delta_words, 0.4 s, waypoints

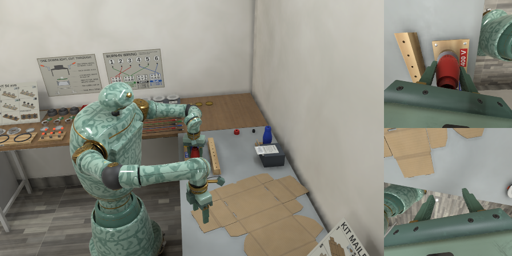R -23 864 867, 1 100 0, 47 0 -88, 66. L -43 965 1394, 1 100 0, -97 1 23, 51. Base. Camera 1045, -3 49 87, 100 6 0

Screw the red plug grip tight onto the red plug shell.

R right 0 L left 1 down 1 near 1 tipleft 1 open 15 B500500500
